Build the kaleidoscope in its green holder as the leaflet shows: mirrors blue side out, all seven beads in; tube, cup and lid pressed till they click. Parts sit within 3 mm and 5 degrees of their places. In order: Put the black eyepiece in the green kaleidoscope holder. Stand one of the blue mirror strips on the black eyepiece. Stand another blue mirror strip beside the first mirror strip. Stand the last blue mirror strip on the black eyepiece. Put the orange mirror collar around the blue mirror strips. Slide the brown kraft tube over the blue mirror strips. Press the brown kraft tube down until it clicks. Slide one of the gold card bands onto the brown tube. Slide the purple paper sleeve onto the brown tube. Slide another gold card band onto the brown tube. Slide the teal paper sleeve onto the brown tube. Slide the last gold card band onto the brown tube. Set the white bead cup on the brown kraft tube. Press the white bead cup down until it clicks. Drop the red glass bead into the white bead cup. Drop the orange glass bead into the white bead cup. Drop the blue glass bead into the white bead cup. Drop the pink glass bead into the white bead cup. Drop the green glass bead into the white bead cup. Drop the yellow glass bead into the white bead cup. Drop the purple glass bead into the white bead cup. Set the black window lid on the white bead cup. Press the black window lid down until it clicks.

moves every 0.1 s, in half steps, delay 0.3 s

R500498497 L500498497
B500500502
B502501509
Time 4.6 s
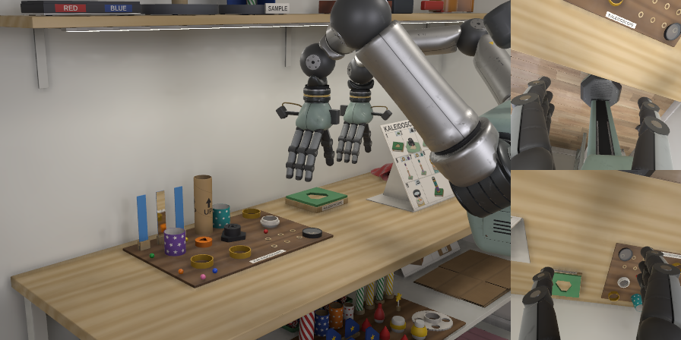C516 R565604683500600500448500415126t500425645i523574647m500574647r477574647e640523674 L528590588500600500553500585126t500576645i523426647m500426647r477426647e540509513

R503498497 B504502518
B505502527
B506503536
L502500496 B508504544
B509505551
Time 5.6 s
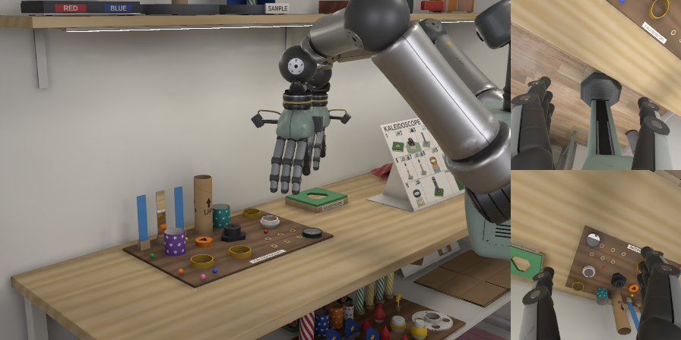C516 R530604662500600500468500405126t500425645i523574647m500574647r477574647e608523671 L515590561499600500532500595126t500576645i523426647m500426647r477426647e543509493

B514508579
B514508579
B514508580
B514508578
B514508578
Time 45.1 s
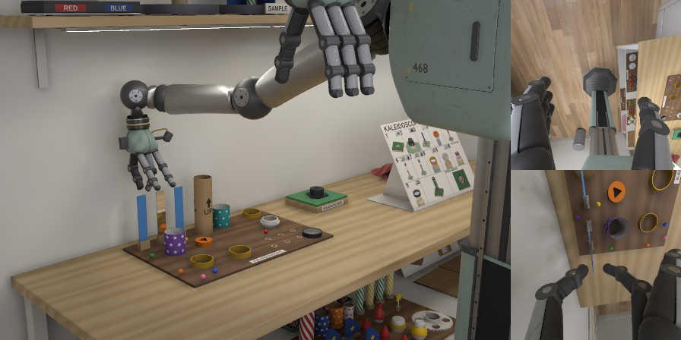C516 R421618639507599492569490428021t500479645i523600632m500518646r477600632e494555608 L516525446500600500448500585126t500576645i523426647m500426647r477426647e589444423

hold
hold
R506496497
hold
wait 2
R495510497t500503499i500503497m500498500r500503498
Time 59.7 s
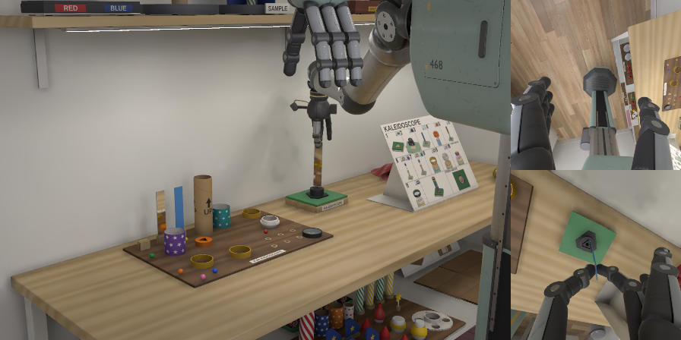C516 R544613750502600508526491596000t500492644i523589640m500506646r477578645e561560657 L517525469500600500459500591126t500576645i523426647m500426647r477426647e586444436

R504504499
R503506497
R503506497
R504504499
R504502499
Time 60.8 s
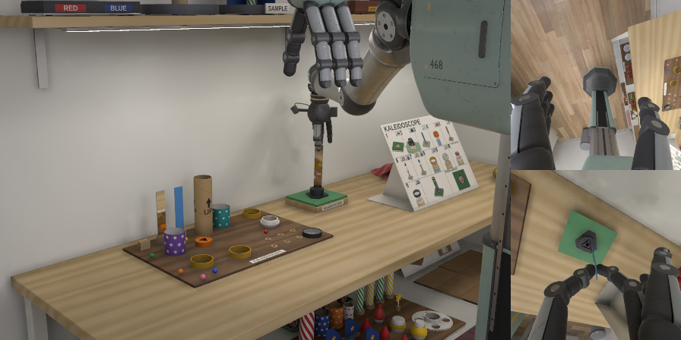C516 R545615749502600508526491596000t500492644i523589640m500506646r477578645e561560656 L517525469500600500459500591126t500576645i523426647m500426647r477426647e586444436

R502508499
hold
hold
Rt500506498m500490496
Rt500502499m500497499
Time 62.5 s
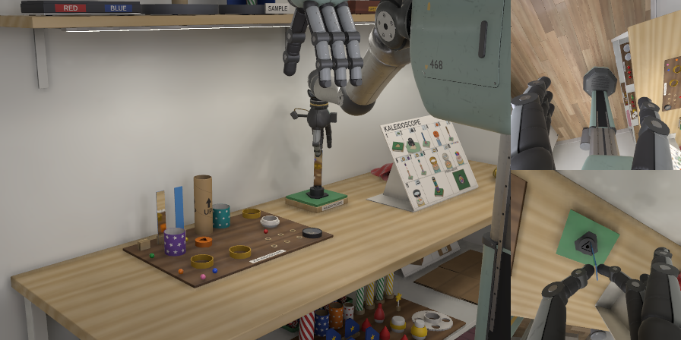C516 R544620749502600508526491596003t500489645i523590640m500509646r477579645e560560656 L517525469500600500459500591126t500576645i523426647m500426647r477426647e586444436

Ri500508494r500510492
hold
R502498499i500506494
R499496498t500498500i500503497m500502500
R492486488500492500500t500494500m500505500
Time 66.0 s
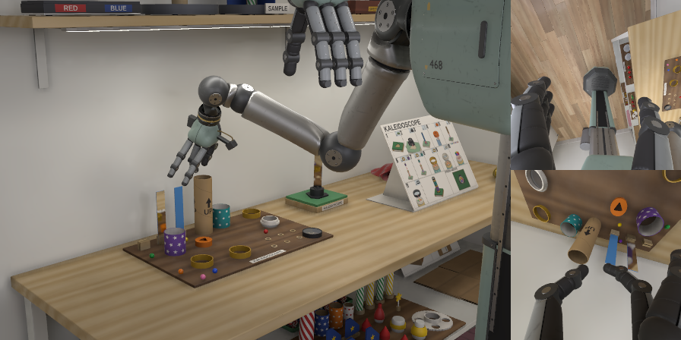C516 R455608653481590539454527415021t500480645i523602629m500519647r477602629e545587613 L517525469500600500459500591126t500576645i523426647m500426647r477426647e586444436

R472508495494448473500
R479512506488448472500
R484514517484450473500
R489516528478452475500
R495516535476454475500
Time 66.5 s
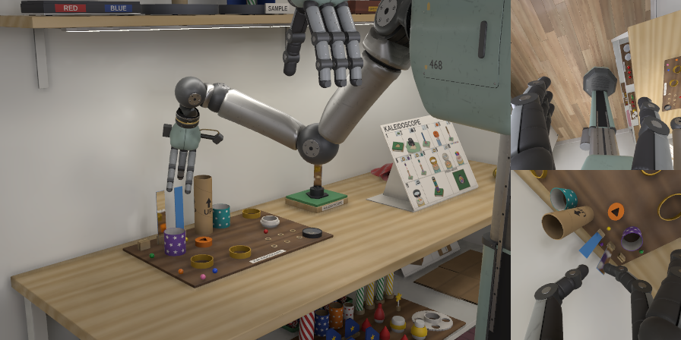C516 R444610646485594530510532406021t500480645i523602629m500519647r477602629e531581610 L517525468500600500459500591126t500576645i523426647m500426647r477426647e587444436

R502516535475460478500
R503514534477468484500
R505512532478472488500
R508510529480476489500
R509506518e490450544
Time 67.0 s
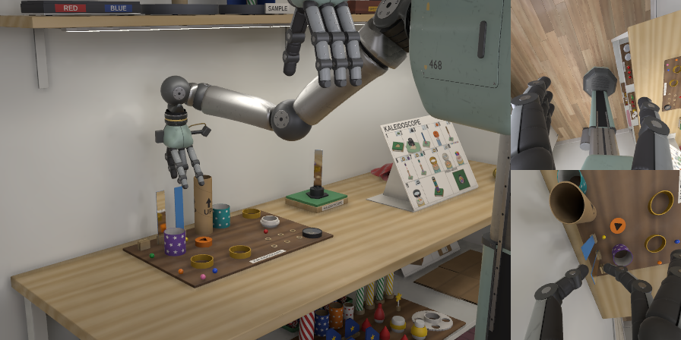C516 R441616653500600506556505417021t500480645i523602629m500519647r477602629e516567615 L517525469500600500459500591126t500576645i523426647m500426647r477426647e587444436

R507500504498496499500e497480518
hold
hold
hold
hold
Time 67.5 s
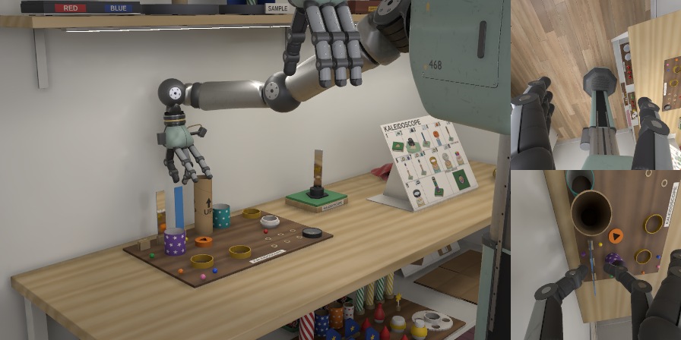C516 R442618659508599493569490428021t500480645i523602629m500519647r477602629e512554628 L517525469500600500459500591126t500576645i523426647m500426647r477426647e587444436

hold
R496510499m500499500
R491524498500498500500t500503499i500499501m500494498r500499501
R496530499t500501500i500501500m500498500r500501500
R500526500t500501500m500498500
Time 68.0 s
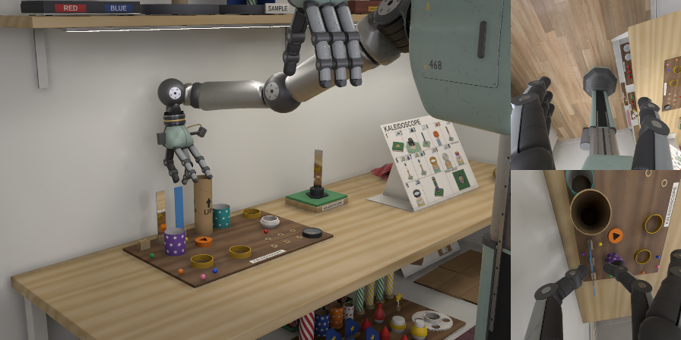C516 R442618658508599493569490428021t500480645i523602629m500519647r477602629e512554628 L517525469500600500459500591126t500576645i523426647m500426647r477426647e587444436

R502514499t500504499i500497502m500495498r500498502
R504502499t500499500i500499501m500501500r500499500
Rt500503500m500496499
Rt500500501m500502502r500502498
Rt500501500m500498500
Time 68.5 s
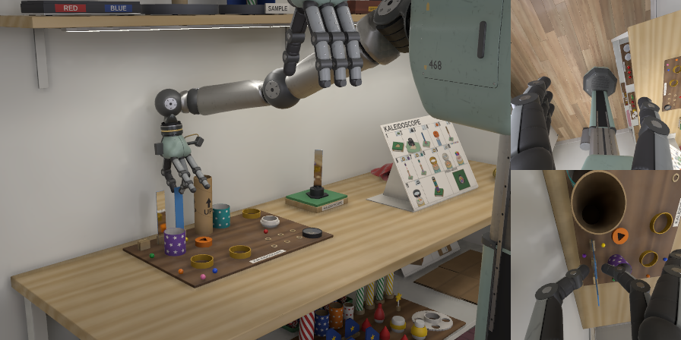C516 R440625659508599493570489429016t500481644i523602630m500515646r477602630e512552630 L517525469500600500459500591126t500576645i523426647m500426647r477426647e587444436

Rm500502501r500502498
Rr500504496
hold
R505496496r500504496
Rt500499501m500501500
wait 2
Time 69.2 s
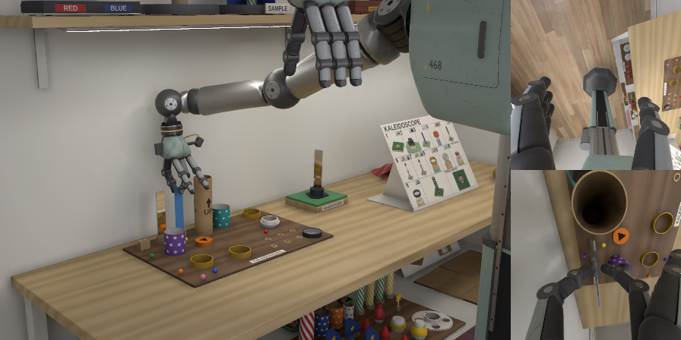C516 R440625659508599493570490429014t500483644i523602630m500515647r477599633e512552630 L517525469500600500459500591126t500576645i523426647m500426647r477426647e587444436

Rt500503500m500496500
Rt500506500m500495500
Rm500495500
Rt500505500m500495500
Rt500506500m500495500
Rt500505500m500495500
Rt500505500m500495500
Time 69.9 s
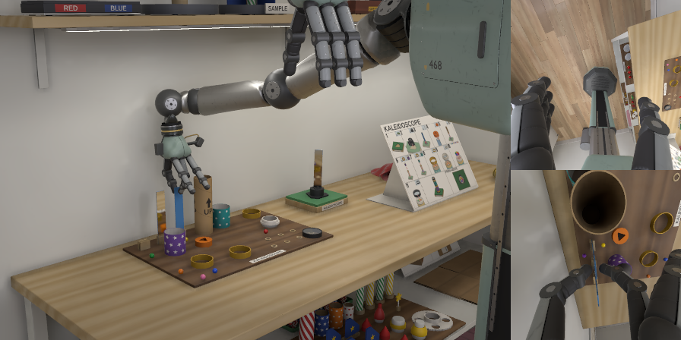C516 R440625659508599493570489429008t500486645i523602630m500512647r477598633e512552630 L517525469500600500459500591126t500576645i523426647m500426647r477426647e587444436

Rt500502499m500496498r500504496
Rt500505497i500498501m500491495r500502498
Rt500508496i500495505m500487493r500499501
R504486499t500508496i500494505r500496503
R506470498t500508496i500494505r500495504
R505458496i500494505r500494504
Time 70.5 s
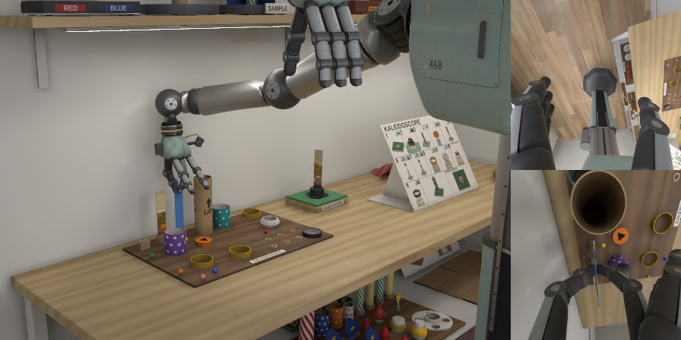C516 R440625659508599493570490429000t500491645i523601631m500507646r477597634e512552630 L517525469500600500459500591126t500576645i523426647m500426647r477426647e587444436

R505454495i500493505r500494504
R503452497i500493505
R504454499r500495503
R506466498i500495503r500495503
hold
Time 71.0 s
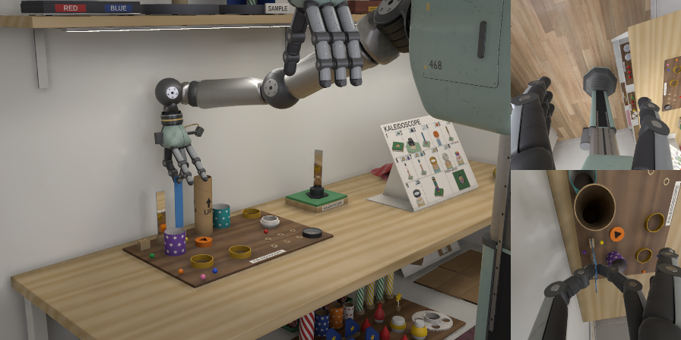C516 R440617658508599493570490429000t500492644i523592638m500506646r477590639e511552629 L517525469500600500459500591126t500576645i523426647m500426647r477426647e587444436

Rr500496502
Ri500498501
hold
Ri500497501r500497501
hold
Ri500497501r500497501
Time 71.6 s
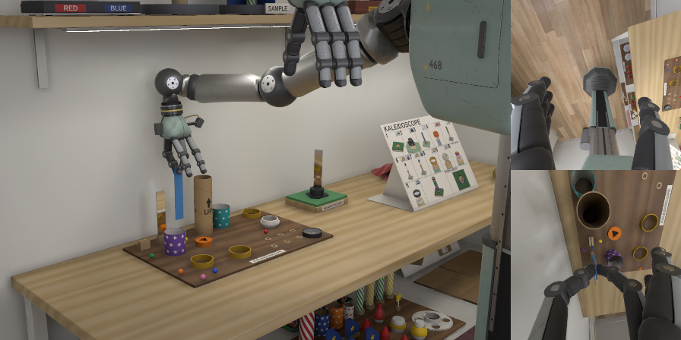C516 R440612659508599493570490429000t500492644i523585642m500506646r477582643e510550628 L517525469500600500459500591126t500576645i523426647m500426647r477426647e587444436

Ri500496502r500497501
R502494501501508502500
R502490508503522503500
R501488512507538504500e507522488
R500486516508552508500
R502484520509558510500
R503482524507562510500
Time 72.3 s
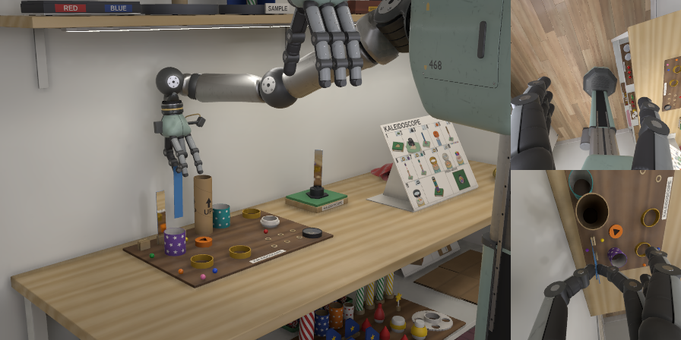C516 R439611660506600494561492421000t500492644i523579645m500506646r477578645e510551627 L517525469500600500459500591126t500576645i523426647m500426647r477426647e587444436

R503482524505562511500
R507484525505560511500
R513486532503560512500
R520486536501560512500
R532486541501560510500
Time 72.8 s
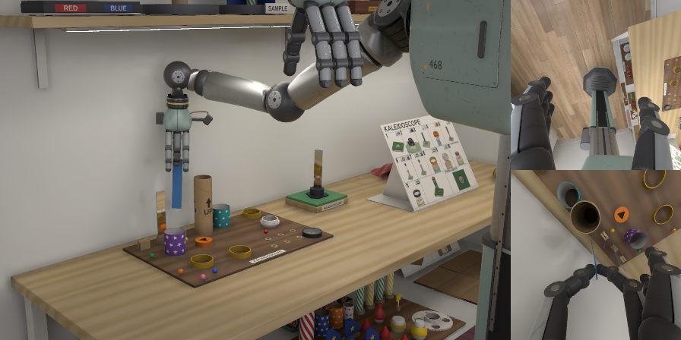C516 R439607667495600500509501400000t500492644i523579645m500506646r477578645e514559624 L517525469500600500459500591126t500576645i523426647m500426647r477426647e587444436

R542488546499558511500
R556488557497558511500
R570490565496556509500
R582492570495550505500
R591496574493544504500
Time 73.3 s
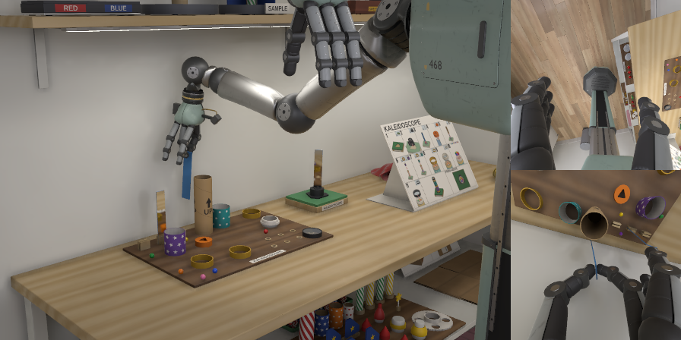C516 R446604679487599506453499412000t500492644i523579645m500506646r477578645e520566624 L517525469500600500459500591126t500576645i523426647m500426647r477426647e587444436

R596498575495536504500
R602498575494532502500
R606500574493526498500
R608502574495522495500
R608502574495520497500
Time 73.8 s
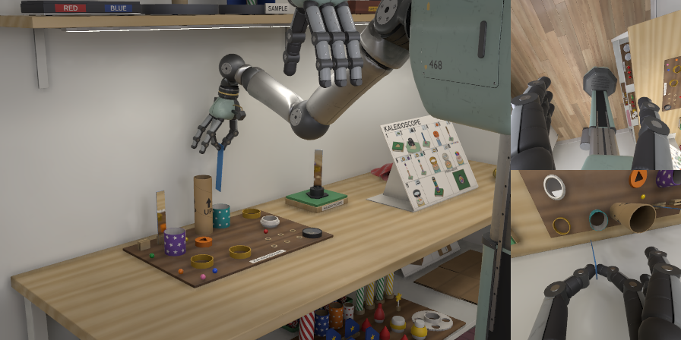C516 R470604699485599506421492440000t500492644i523579645m500506646r477578645e528571628 L517525469500600500459500591126t500576645i523426647m500426647r477426647e587444436

R607502572495518497500
R607502572495516495500
R607502572496516495500
R608502574496518495500
R605502572495518495500
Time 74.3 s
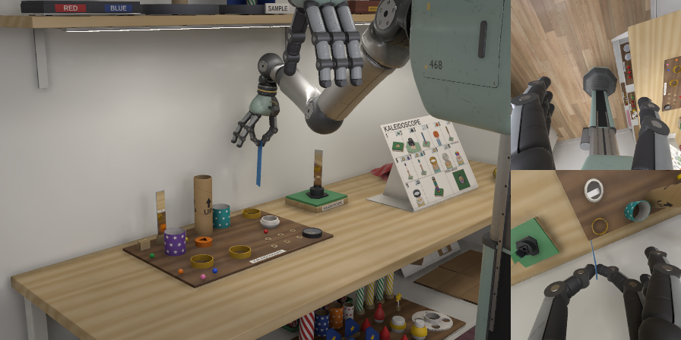C516 R499605720488599503410490457000t500492644i523579645m500506646r477578645e538569639 L517525469500600500459500591126t500576645i523426647m500426647r477426647e587444436

R599504564496514495500
R589510552499512496500
R575514537499508498500
R558516523499504498500
R536514511
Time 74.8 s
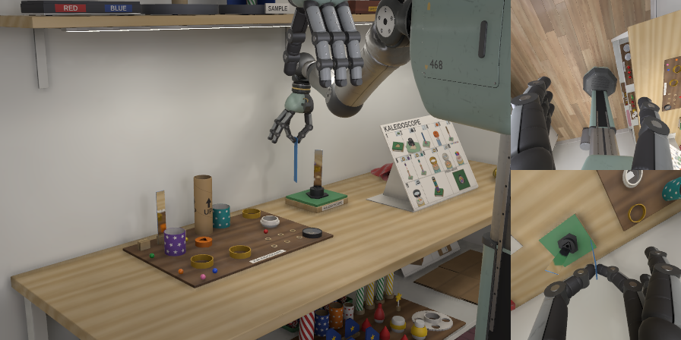C516 R527607739492600499404492472000t500492644i523579645m500506646r477578645e552561653 L517525469500600500459500591126t500576645i523426647m500426647r477426647e586444436

R518506503
hold
hold
hold
hold
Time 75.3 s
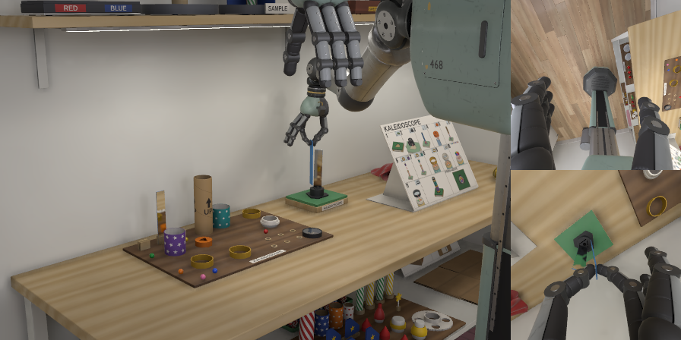C516 R538610744493600499403493475000t500492644i523579645m500506646r477578645e560558658 L517525469500600500459500591126t500576645i523426647m500426647r477426647e586444436

hold
R502500499
hold
hold
hold
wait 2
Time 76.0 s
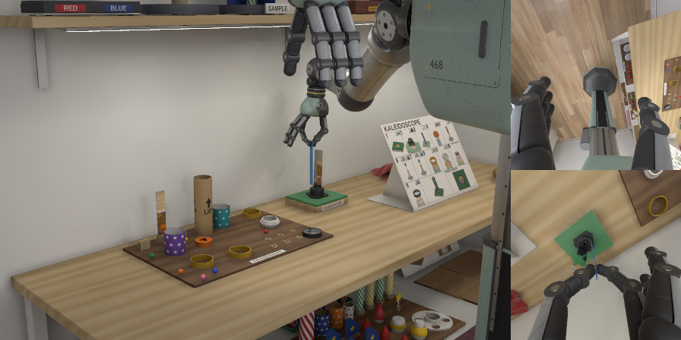C516 R538611744493600499403493475000t500492644i523579645m500506646r477578645e560558658 L517525469500600500459500591126t500576645i523426647m500426647r477426647e586444436

hold
R510502499
R517506501
R515508502
R511508503
hold
R504500499
hold
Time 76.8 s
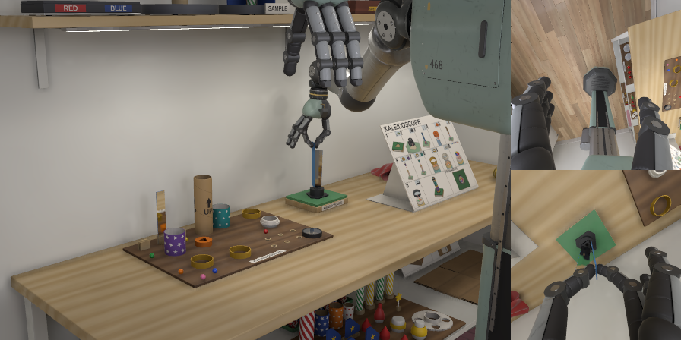C516 R540612744493600499403493475000t500492644i523579645m500506646r477578645e561558658 L517525469500600500459500591126t500576645i523426647m500426647r477426647e586444436

hold
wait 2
R502500499
R502504501
R502506501
R502506501
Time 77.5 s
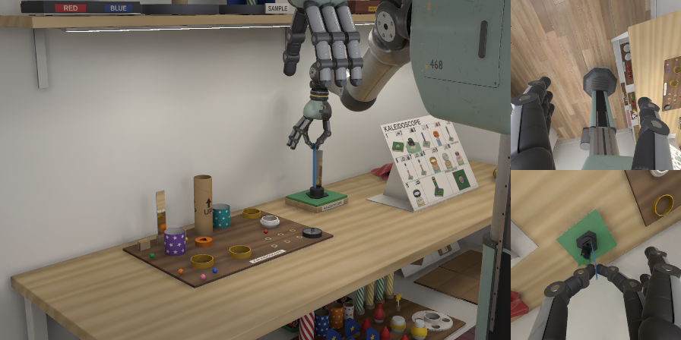C516 R540613745493600499403493475000t500492644i523579645m500506646r477578645e561558658 L517525469500600500459500591126t500576645i523426647m500426647r477426647e586444436

R504504499
R504502499
hold
hold
R504506499
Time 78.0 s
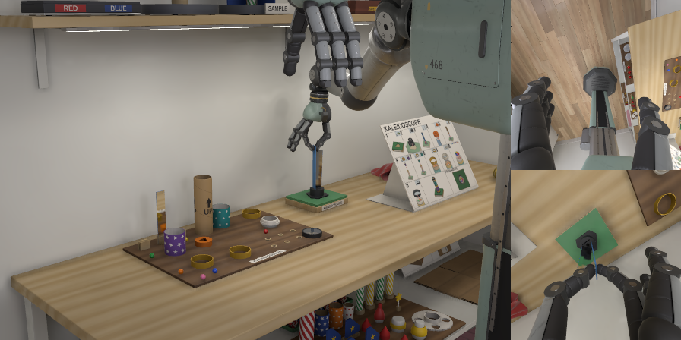C516 R540615745493600499403493475000t500492644i523579645m500506646r477578645e562557659 L517525469500600500459500591126t500576645i523426647m500426647r477426647e586444436

R504514499
R504518499498500501500
R504516499
R504510499
hold
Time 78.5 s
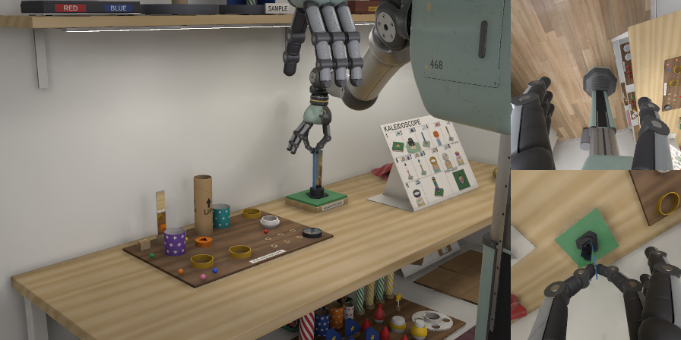C516 R541618745493600499403493475000t500492644i523579645m500506646r477578645e562557659 L517525469500600500459500591126t500576645i523426647m500426647r477426647e586444436

hold
Rt500506498i500499500m500491496
Rt500502499m500497499
Rt500499500i500501500m500501500
Ri500501500
Rt500499500
Rt500499500m500501500
Rt500498500
Rm500501500
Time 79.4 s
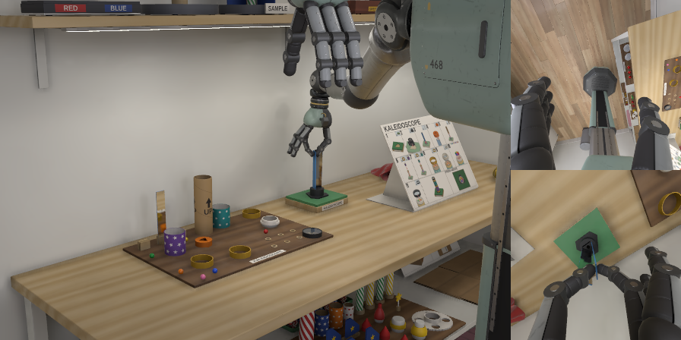C516 R541620745493600498403493475000t500490645i523579645m500508646r477578645e563557659 L517525469500600500459500591126t500576645i523426647m500426647r477426647e586444436

R502494499
R502476499i500510494m500501500r500511494
R504460499t500499500i500514492r500517491
R503470497i500514492m500501500
R501486498i500513491m500501500r500513491
Ri500510492r500509493
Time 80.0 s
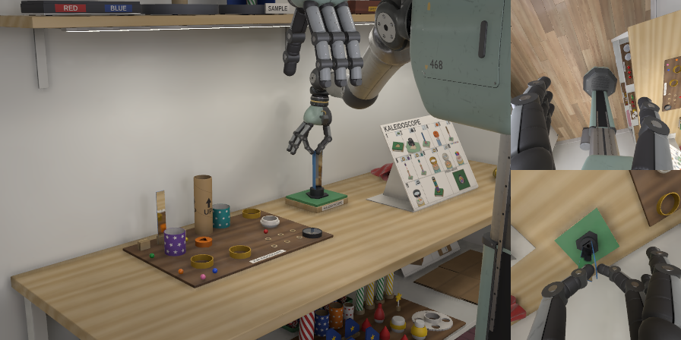C516 R541617745493600498403493475003t500489645i523583643m500510646r477582643e563557659 L517525469500600500459500591126t500576645i523426647m500426647r477426647e586444436

Ri500505496r500507494
R501496498501498502500t500498500m500502500r500505496
R492484492503492503500t500494500i500504497m500506500
R474470482505484503500t500492500i500504496m500508500r500502498
R445468468512470505500
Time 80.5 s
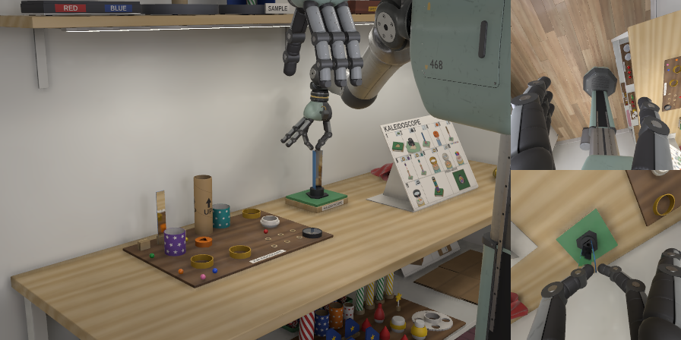C516 R541614745493600498404492475005t500488645i523598634m500511646r477601631e562557659 L517525469500600500459500591126t500576645i523426647m500426647r477426647e586444436

R423474455517456508500i500504497
R409476449521448509500i500503498r500502498
R407476449523446508500i500504496
R409476449524448506500t500499500i500501499r500503497
R408476447524448504500i500502498
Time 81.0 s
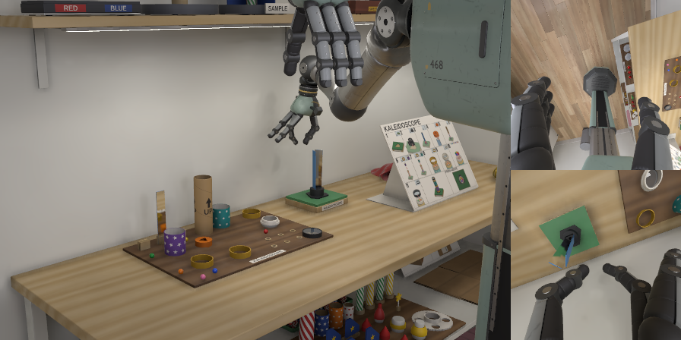C516 R526608738487599506415492448020t500480645i523600631m500518646r477600631e554564652 L517525468500600500459500591126t500576645i523426647m500426647r477426647e586444436

R407480443523448502500
R404482440523448500500
R403486436522448496500
R404490431519450493500
R410498425516452489500
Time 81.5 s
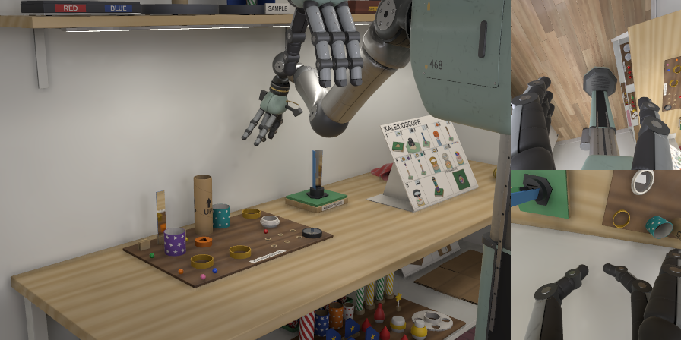C516 R499602723478595520451507413021t500479645i523601631m500519647r477600631e541572638 L517525469500600500459500591126t500576645i523426647m500426647r477426647e586444436

R413504421511454487500
R414508416506456484500
R420512416503458482500
R423518411499458482500
R426522408495460481500
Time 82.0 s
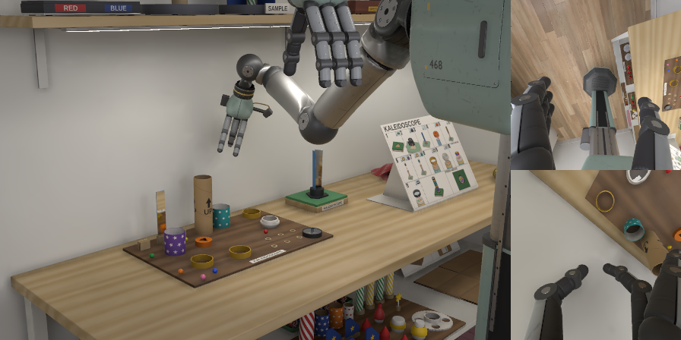C516 R473601703477594524496523403021t500479645i523601631m500519647r477600631e534574629 L517525469500600500459500591126t500576645i523426647m500426647r477426647e586444436

R430526407490464480500
R432528407488464479500
R434530406484464480500
R436532406482466482500
R436532406482468482500
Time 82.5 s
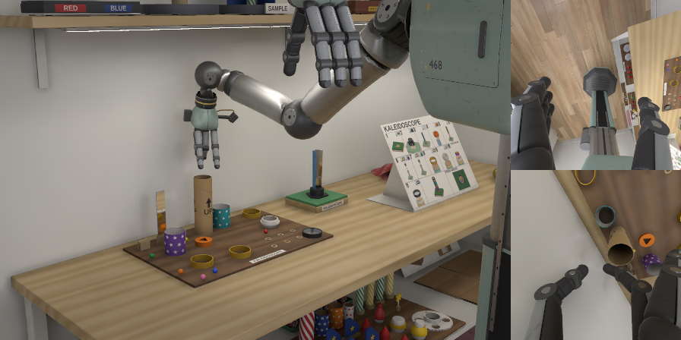C516 R451608678488598513537517408021t500479645i523601631m500519647r477600631e524570624 L517525468500600500459500591126t500576645i523426647m500426647r477426647e587444436

R442528412483470484500
R455522429484474488500
R472516452490482493500
R489506476495492497500
hold
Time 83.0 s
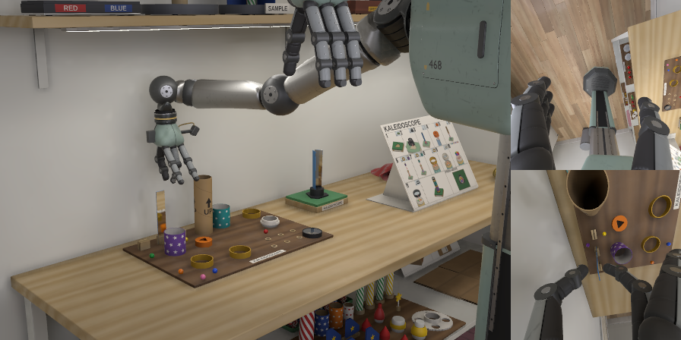C516 R434617653505600496565494424021t500479645i523601631m500519647r477600631e511555624 L517525469500600500459500591126t500576645i523426647m500426647r477426647e587444436

R504496499499500502500
hold
hold
hold
hold
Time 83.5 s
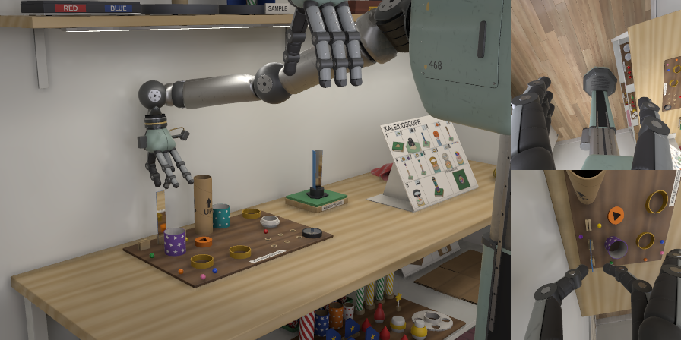C516 R431619648508599493569490428021t500479645i523601631m500519647r477600631e506548624 L517525469500600500459500591126t500576645i523426647m500426647r477426647e587444436

hold
R505494496
hold
hold
hold
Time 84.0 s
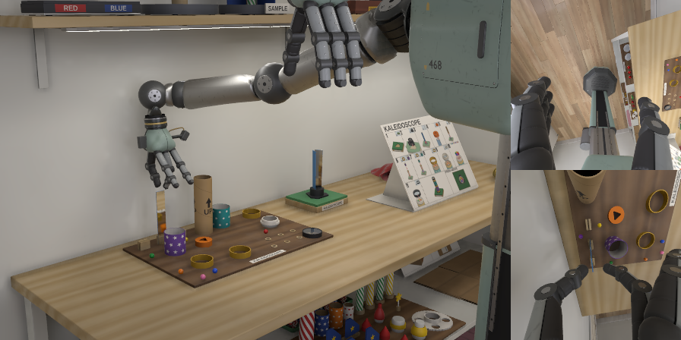C516 R431619648507599493569490428021t500479645i523601631m500519647r477600631e506548624 L517525468500600500459500591126t500576645i523426647m500426647r477426647e587444436

R499510498t500503500i500502498m500497500r500502498
R496522499500498500500i500501499m500496499
R498526501t500501500i500502498m500499500
R502524501i500502498m500499500
R506514500t500503499i500501499m500495499r500502498
R506500498t500501500i500502498m500500501r500503497
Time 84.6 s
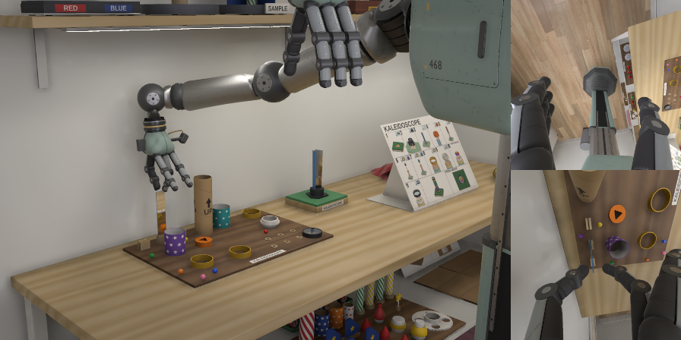C516 R430621648508599493569489429018t500481645i523601631m500517646r477600632e506547625 L517525469500600500459500591126t500576645i523426647m500426647r477426647e587444436

Rt500503499m500497499r500503497
Rt500500501i500504496m500502501r500503497
Rr500503498
hold
Rt500501500i500503497m500499500r500504496
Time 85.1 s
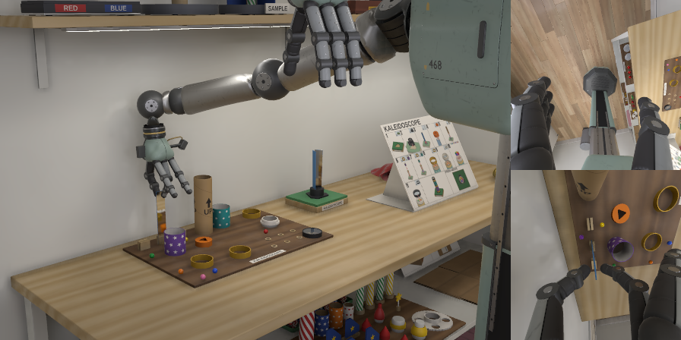C516 R429625648508599493569489429013t500483644i523599632m500514646r477599633e505546625 L517525469500600500459500591126t500576645i523426647m500426647r477426647e587444436

Rt500505500m500495500
Rt500506500
Ri500503497m500495500
Rt500506500m500494500
Rt500506500m500494500
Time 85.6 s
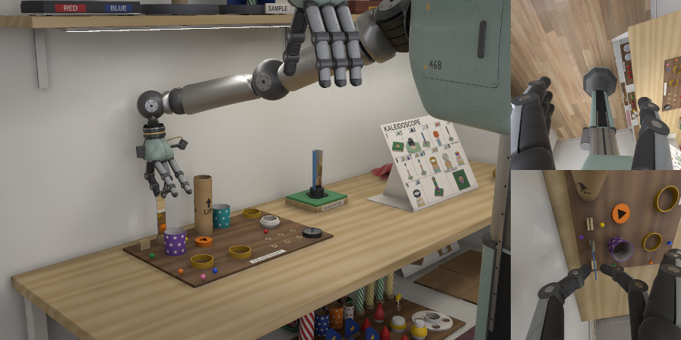C516 R429625648508599493569489429011t500484645i523599632m500513647r477602629e505546625 L517525469500600500459500591126t500576645i523426647m500426647r477426647e587444436

R504494499t500506500m500494500
R506480498t500502499m500497498r500500501
R505464496t500504497i500502498m500492495r500497503
R505454496t500507496i500498501m500487493r500494505
R505450496t500508496i500495504r500492507
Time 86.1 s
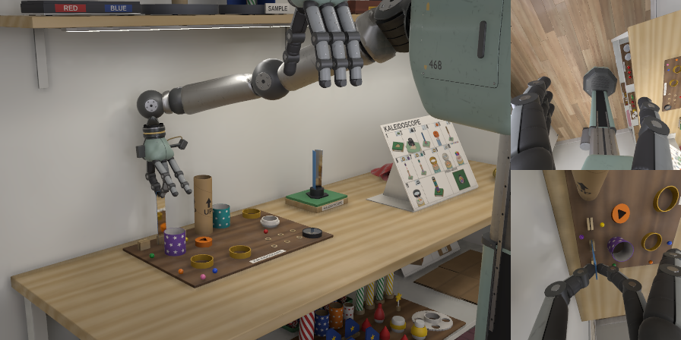C516 R429625648508599493569489429000t500491646i523599633m500507648r477603629e505546625 L517525469500600500459500591126t500576645i523426647m500426647r477426647e587444436

R505452496i500495504r500493506
R505460496i500496503r500495504
R506474498r500496503
R506490498i500498502r500497502
hold
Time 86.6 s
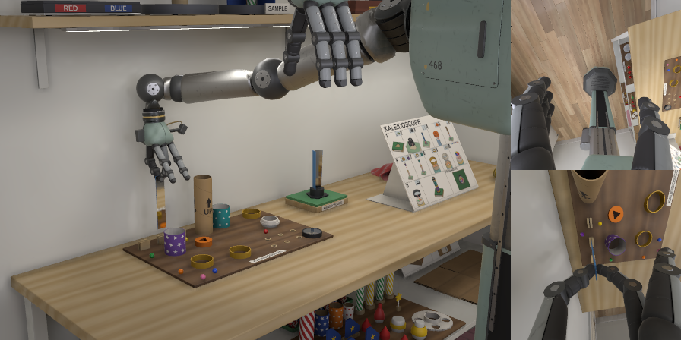C516 R429613648507599493569490429000t500491645i523592638m500506646r477593637e505545625 L517525469500600500459500591126t500576645i523426647m500426647r477426647e587444436

hold
Rr500498501
hold
Ri500501499r500497502
Rr500496502
R505496496500502500500e500508494
R510496493502514501500e506528486
